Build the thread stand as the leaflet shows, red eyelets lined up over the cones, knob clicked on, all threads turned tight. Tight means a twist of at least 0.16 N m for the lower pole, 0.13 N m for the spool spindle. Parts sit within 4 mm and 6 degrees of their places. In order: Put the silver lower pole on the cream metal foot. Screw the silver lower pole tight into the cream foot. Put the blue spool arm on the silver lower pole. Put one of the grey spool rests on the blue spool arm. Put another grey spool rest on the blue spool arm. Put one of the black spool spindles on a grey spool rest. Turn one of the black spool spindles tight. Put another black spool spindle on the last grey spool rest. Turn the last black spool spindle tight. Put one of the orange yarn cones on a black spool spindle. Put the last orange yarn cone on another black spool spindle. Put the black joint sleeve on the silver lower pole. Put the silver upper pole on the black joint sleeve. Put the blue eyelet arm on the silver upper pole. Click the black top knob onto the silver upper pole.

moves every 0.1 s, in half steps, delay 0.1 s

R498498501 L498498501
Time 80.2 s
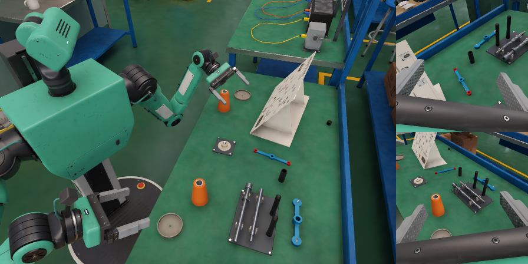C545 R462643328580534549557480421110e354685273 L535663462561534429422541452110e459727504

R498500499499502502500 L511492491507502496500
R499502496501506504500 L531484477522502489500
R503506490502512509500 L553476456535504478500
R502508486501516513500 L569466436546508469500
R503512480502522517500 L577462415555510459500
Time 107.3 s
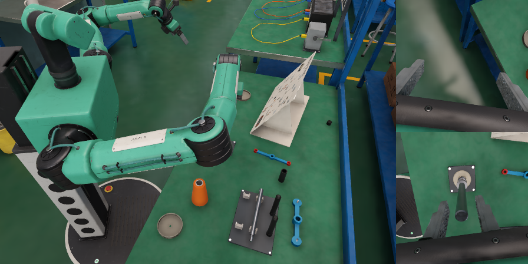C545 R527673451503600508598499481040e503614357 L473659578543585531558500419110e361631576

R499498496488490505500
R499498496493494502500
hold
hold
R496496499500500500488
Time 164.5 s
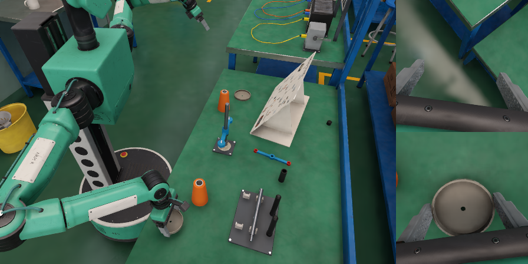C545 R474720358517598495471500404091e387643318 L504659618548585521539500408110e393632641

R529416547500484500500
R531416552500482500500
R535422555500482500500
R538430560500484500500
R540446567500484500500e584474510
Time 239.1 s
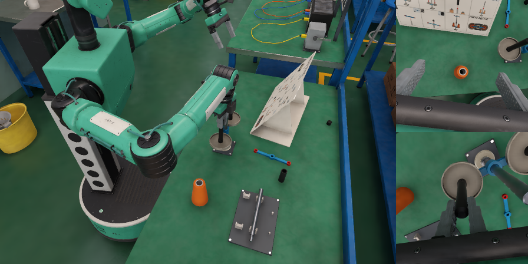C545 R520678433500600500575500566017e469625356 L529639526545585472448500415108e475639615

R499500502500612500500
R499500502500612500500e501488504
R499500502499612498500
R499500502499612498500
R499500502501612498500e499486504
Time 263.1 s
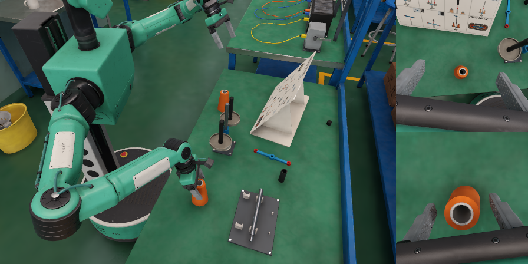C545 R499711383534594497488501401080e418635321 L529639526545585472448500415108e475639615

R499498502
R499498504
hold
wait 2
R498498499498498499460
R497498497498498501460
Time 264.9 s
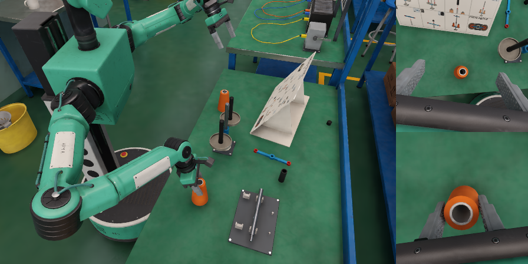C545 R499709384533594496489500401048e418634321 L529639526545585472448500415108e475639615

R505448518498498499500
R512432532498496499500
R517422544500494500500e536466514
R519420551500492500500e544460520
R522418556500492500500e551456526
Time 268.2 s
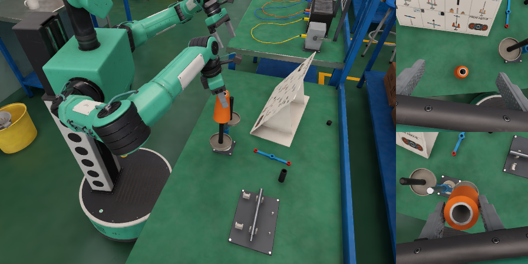C545 R521649434534594503510499400048e456600352 L529639526545585472448500415108e475639615

R498504499
R498508499
R498514499502500501500
R498520499
R497536497
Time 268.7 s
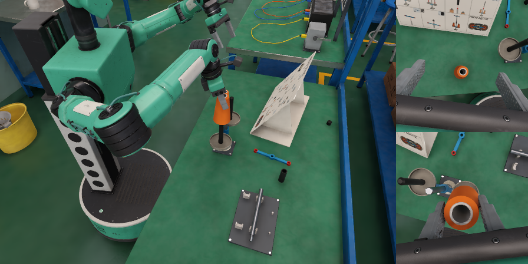C545 R521652434533594503510500400048e456602352 L529639526545585472448500415108e475639615

R496552499
R496568499
R498576499e515528500
R498578499e515528500
R496572501e515530500
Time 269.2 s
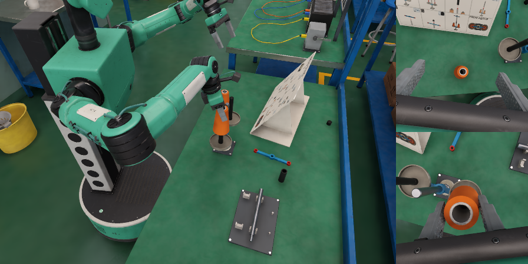C545 R521669434533594503510500400048e459609351 L529639526545585472448500415108e475639615

R496558499
R496544499
R498526499
R498512499
R498502499
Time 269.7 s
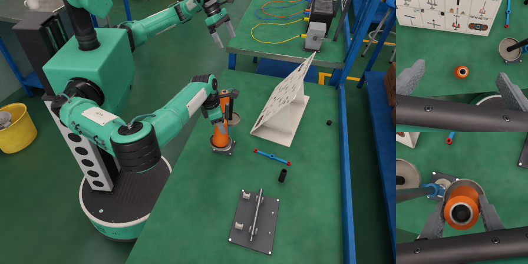C545 R521682434533594503510500400048e461614351 L529639526545585472448500415108e475639615

hold
hold
hold
R498498499500500500520
hold
hold
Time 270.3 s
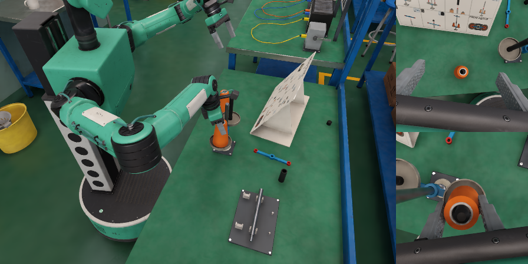C545 R521682434533594503510500400068e461615351 L529639526545585472448500415108e475639615

hold
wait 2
R496488499 L496510499500500500497
R492476498 L492526498
R488458497 L488546497501500502494
R485444494501500498500 L486566496503500503487
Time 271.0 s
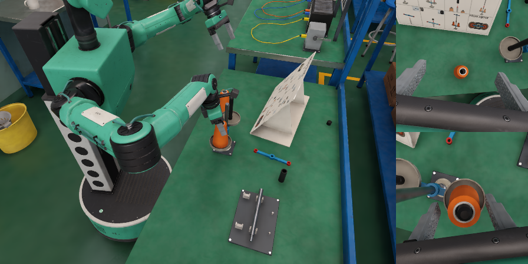C545 R520679434533594503510500400068e460613350 L528643526545585472448499415099e473641616

R482440481e473474486 L485584496503498505500
R481442464499500496500 L481598493503498505494
R481454441500502494500 L479602492505498505500
R482466421500502492500 L479602492505500505494
R483478404500502492500 L484600491503500505500
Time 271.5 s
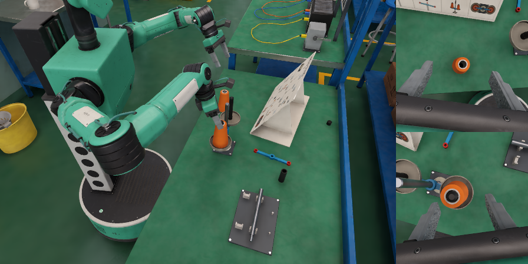C545 R516665424537593503509500400068e447610340 L525668524541588476449500414080e470651619

R482484398501502490500 L486596492503498505500
R483486396501502488500e407534439 L489584493503498503500e496526499
R483486394501502490500e406536448 L493566494
R481486393501502490500e405542453 L499544496
R483486396501502490500e407546460 L503526497499500502500
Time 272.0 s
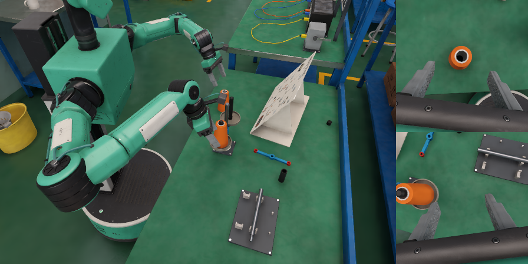C545 R512661396546589504508500400068e421620324 L522690522538590478450500414080e468658619

R484488407501502490500e421542472 L501510498
R488490422500502492500e437534481
R490490445500502494500
R493494465
R496498484499500498500
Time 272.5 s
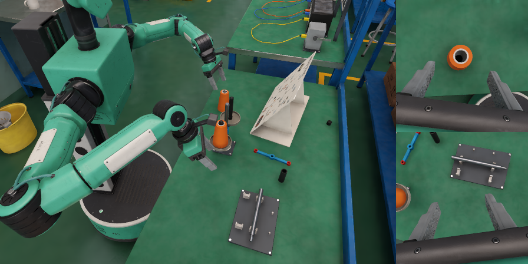C545 R508659375553585504506500400068e405629319 L523693522538590478450500414080e468659619

hold
hold
hold
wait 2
R499496502
hold
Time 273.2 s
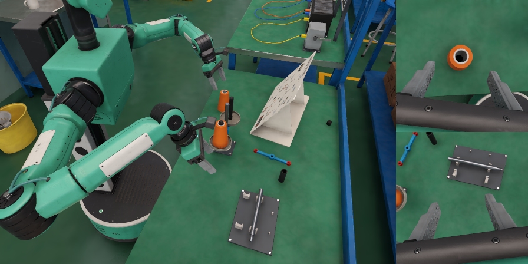C545 R508659374553584503506500400068e404629319 L523693522538590478450500414080e468659619

hold
hold
R498498501 L502506499
L507516498
L512528495
L517538492
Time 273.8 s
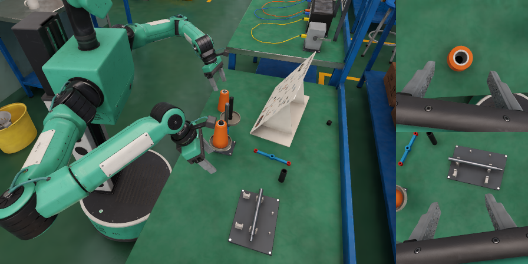C545 R508659374553584503506500400068e405629319 L524695521538590478450500414080e469660618

L519546491502500499500
L520548489
L517542490
L512534493
L507524496
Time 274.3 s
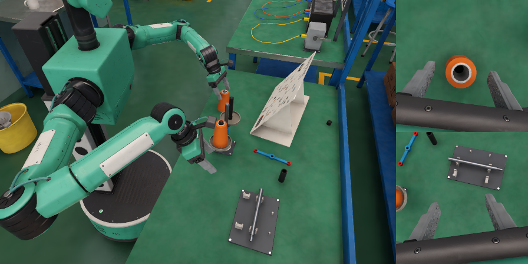C545 R508659374553584503506500400068e405629319 L529707519538590479450501414080e471666614

L505514497
L502506499
hold
L498498501
hold
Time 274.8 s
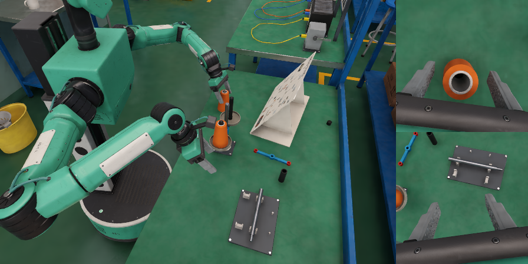C545 R508659374553584503506500400068e405629319 L531710518538590479450501414080e471667614

hold
hold
L499498502
hold
L499498502
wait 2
L498498501498502499460
L496498499498502499460
L496498499498500501460
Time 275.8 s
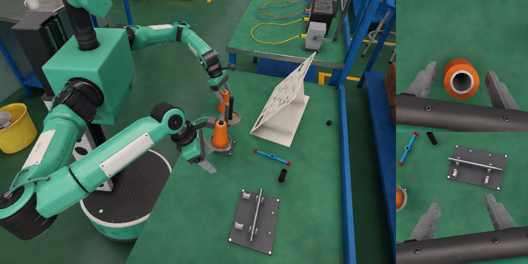C545 R508659374553584503506500400068e405629319 L531710518538590478449500414052e471667614

L498498499500500500460
L500500500500500500490
L500498500500500500490
L498500501500500500490
hold
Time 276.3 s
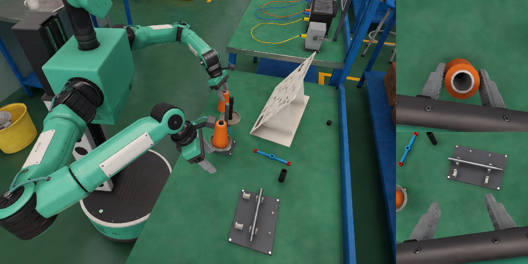C545 R508659374553584503506500400068e405629319 L531710518538590477449500414049e471667614

hold
hold
L500490500
L499478498
L499458487
R498498501 L500440477
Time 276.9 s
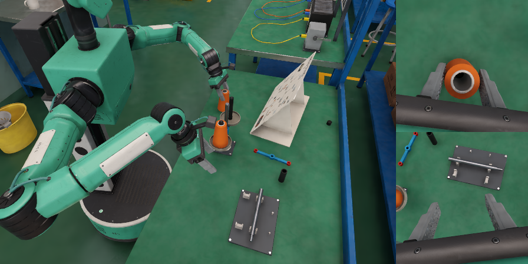C545 R508659374553584503506500400068e405629319 L530707517537590477449500414049e472666613

L502424463e539476471
L503414451e551468458
L503408443
L503406436
L501406436500498500500
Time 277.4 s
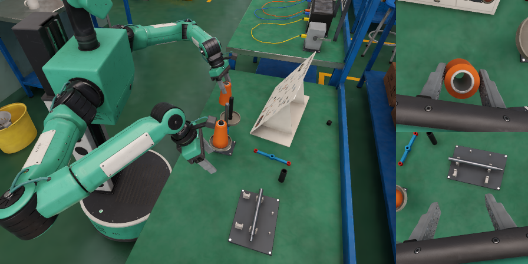C545 R508659374553584503506500400068e405629319 L531686505537590477449500414049e485658602

L503406436
L503406436500500500500
L501408436
L501410434
L502416430
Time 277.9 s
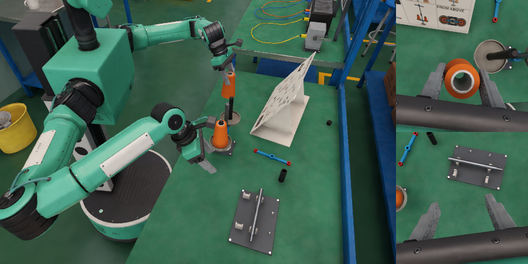C545 R508659374553584503506500400068e405629319 L532662488537590478449500414049e498645582

L503428428
L502444430
L501466442500500500500
L499484456
L500496477
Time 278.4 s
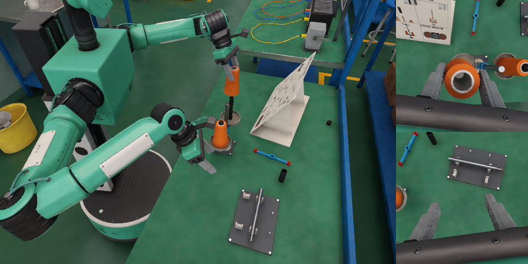C545 R508659374553584503506500400068e405629319 L533647470536591478449500414049e504636564

L500502492
L498504499
hold
hold
hold
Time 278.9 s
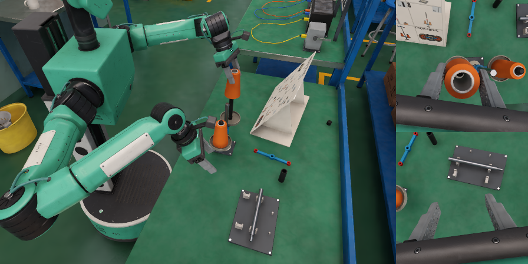C545 R508659374553584503506500400068e405629319 L533648467536591478449499414049e504637563

L497498503501500498500
hold
L496500501502498499500
L496502499
L496506499501500498500
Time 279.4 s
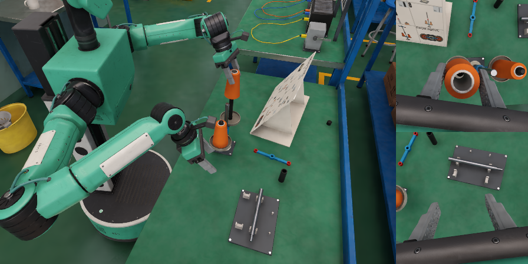C545 R508659374553584503506500400068e405629319 L533648467537590480450501414049e504636562

L498508501
L497514503
L497522503
L497538503
L497552503
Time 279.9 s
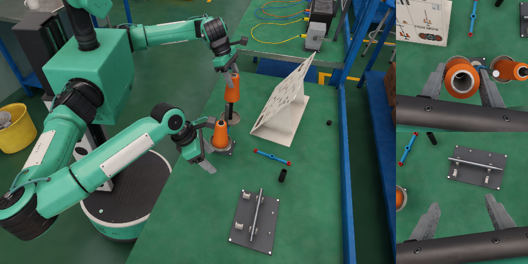C545 R508659374553584503506500400068e405629319 L533655467538590479450501414049e504640563

L497568503
L498576501
L499578502
L497574503
L497560503
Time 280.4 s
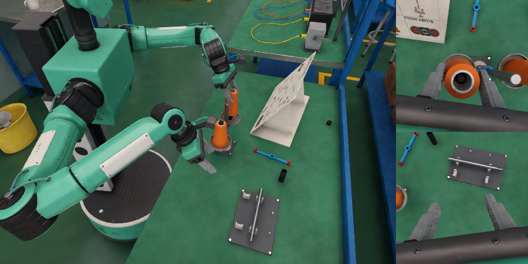C545 R508659374553584503506500400068e405629319 L533675467538590479450501414049e503651566

L497542503
L498524501
L498512501
hold
hold
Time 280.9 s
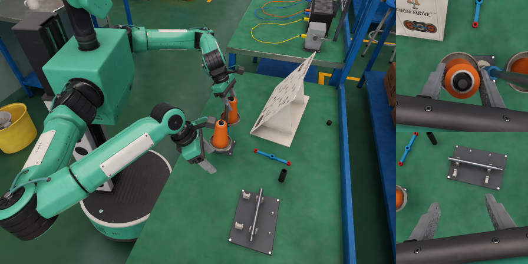C545 R508659374553584503506500400068e405629319 L533682467538590480450501413049e502655567

hold
L498498501500500500520
hold
hold
hold
hold
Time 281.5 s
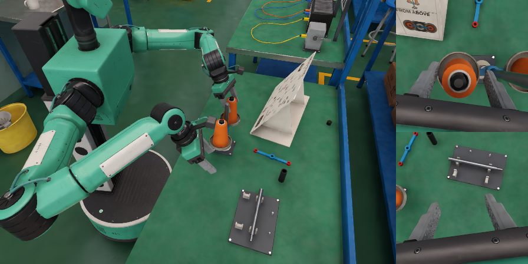C545 R508659374553584503506500400068e405629319 L533682467538590480450501414069e502655567

hold
R509504506 L496490505
R519512513500500500497 L494478507
R534524522 L491460510
R548534528501500498500 L488448513
R564544532501498496500e566482518 L491444526
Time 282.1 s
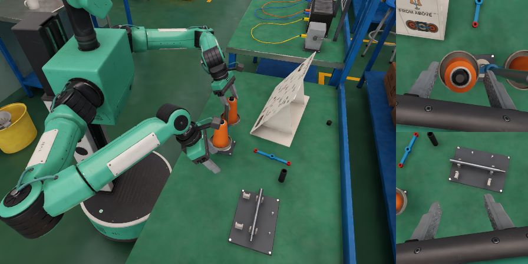C545 R514663377553585503506500400065e412627321 L531676468538590479450501414069e503651568

R572550538501498496495 L497454541498502499500
R576552541499498496500 L508472560497502497500
R578552542499498496500 L518494578
R578552542 L528510588497500497500
R578554542501500496496e585504540 L532518594497502495500
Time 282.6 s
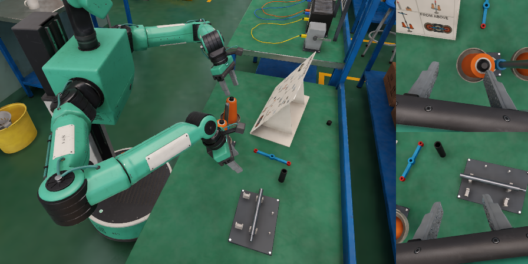C545 R535677386555583504508500400060e434625328 L534669483539589478449501414069e497650584

R578554542502498494500e582508543 L535524599497502495500
R576552539e577514544 L533522598495502496500
R577552537499498496500e578520548 L533522598495502496500e443510580
R576552539499500496496e577526552 L534522596497500495500
R575552537502500494500e571530552 L530520587497500495500
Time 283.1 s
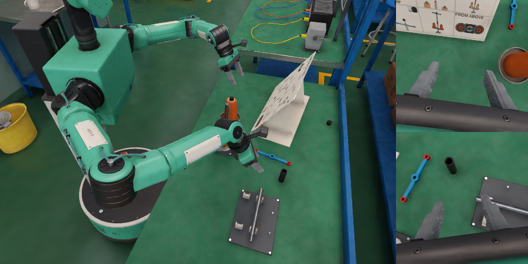C545 R556692397557582505509500400052e454629340 L544675509543586474448500415069e482654606

R570554533e564532553 L526516573
R557548526e553526548 L517510552499502498500
R545542518501498498500 L510506532
R528528510 L504502516
R514518504
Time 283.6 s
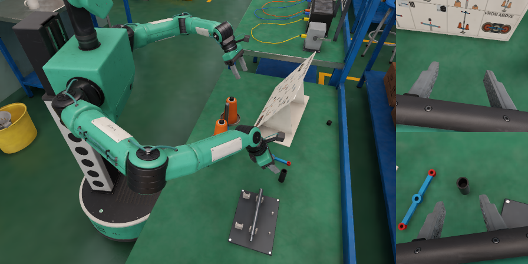C545 R572706404559581506510500401052e466636351 L549679524545585472447500415069e475655614

R504508499
hold
hold
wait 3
R497496497 L497498497
hold
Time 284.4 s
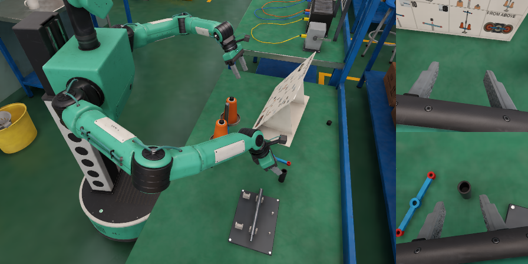C545 R573707404559580506510500401052e467636351 L549679524545585472447500415069e475655614

hold
hold
R504504501
R508512500
R515524500499500498500
